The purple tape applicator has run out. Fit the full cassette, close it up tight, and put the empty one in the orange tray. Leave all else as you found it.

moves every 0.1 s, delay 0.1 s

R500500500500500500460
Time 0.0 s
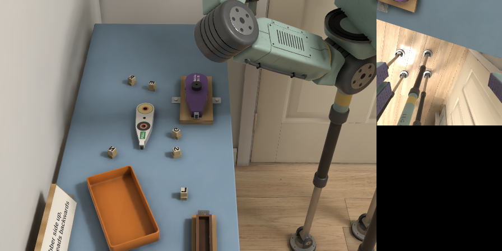C543 R532681555500600500471500596120e520645469

R497502495500504500460
R492505488500510500460
R486509478500517500460
R481512469500523500460e502526472
R477514464500528500460e515516462
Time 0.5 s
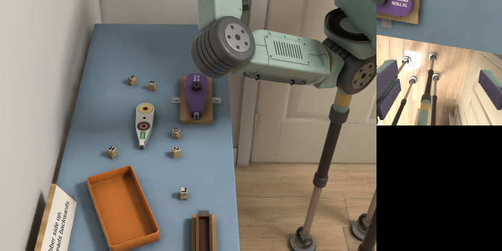C543 R528683548500600500489500599097e518651465

R475515460500531500460e524509458
R475516459500532500460e529506459
R475517459499532500500e530505463
R477517463499529501500e529503469
R480517468500525501500e523507475
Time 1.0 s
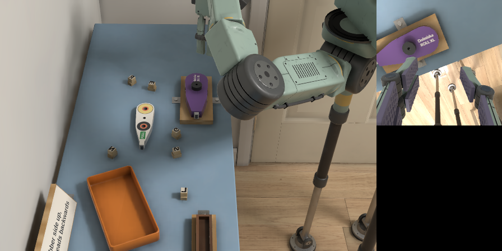C543 R514692527500600500545500589052e530658444

R484519474500521500500e513515482
R488520481500516500500e509514487
R492518488499510501500e509505491
R496514494499505501500e508497495
R499508498e505495498
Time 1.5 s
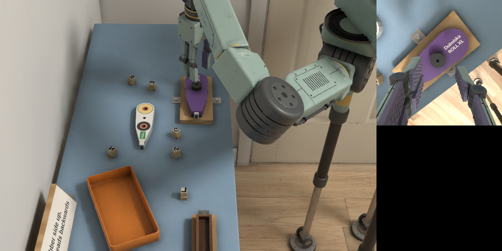C543 R508702516500600500569500572044e539663434

R499503500
R500501500
hold
hold
R499504501
R499511501
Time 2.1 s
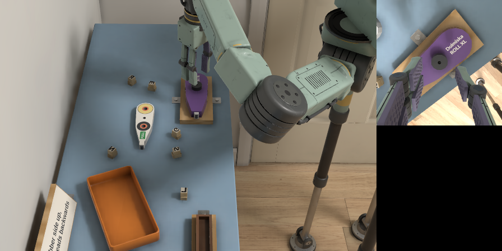C543 R507703516500600500570500572044e540662434

R499517502
R499517501
R499515501
R500512500
R500508500
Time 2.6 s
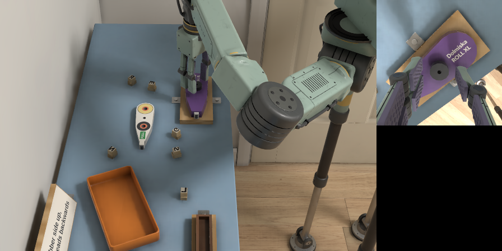C543 R507711516500600500570500572044e539666433

hold
hold
R500499500500500500469
hold
R500500500
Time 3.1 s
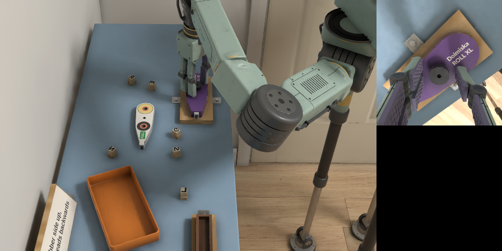C543 R507713516500600500570500572043e539667433

hold
hold
hold
hold
hold
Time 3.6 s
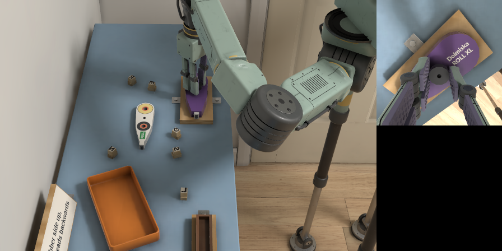C543 R507713516500600500570500572025e539667433

hold
R500500500500486500500
R500500500500465500500
R500500500500451500500e511476501
R500500500500447500500
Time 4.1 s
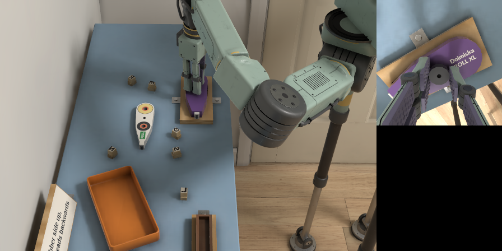C543 R507713516500600500542500591025e540664433

R500500500500446500500e508482502
R500500500500446499500e503492501
R500500500500446499500e498503500
R500500500500446500500e501499500
R500500500500445500500e500501500
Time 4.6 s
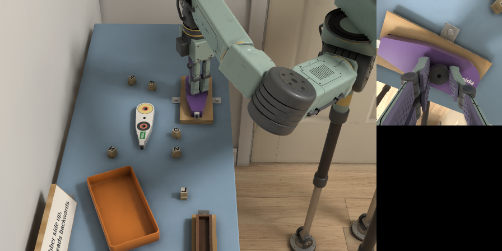C543 R507713516500600500447500585025e543657433

R500500500500446500500e500499501
R500500500500447500500e499502500
R500500500500445500500e501498500
R499500500500447499500e500500500
R499500500500446499500e499502500
